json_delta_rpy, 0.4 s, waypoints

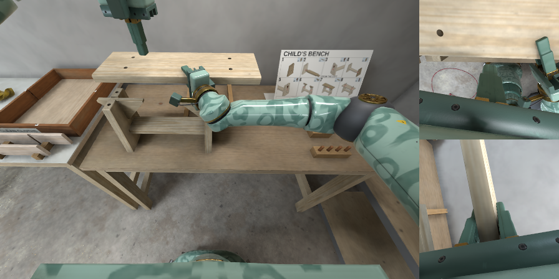R 629 77 1066, 88 47 0, -1 0 100, 24. L 602 181 1151, 1 0 -100, -22 -97 0, 0. Base. Head 0 52. Camera 158 0 1328, 61 0 -79, 0 -100 0

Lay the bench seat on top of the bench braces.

{"right": {"position": {"x": -51.7, "y": 52.9, "z": -16.6}, "rotation": {"roll": 0.9, "pitch": -1.4, "yaw": 1.1}, "grip": 0.13}, "left": {"position": {"x": -1.1, "y": 0.0, "z": 0.6}, "rotation": {"roll": 0.0, "pitch": -0.1, "yaw": 0.0}}, "base": {"forward": -0.1, "left": 0.0, "turn_left": 0.0}}
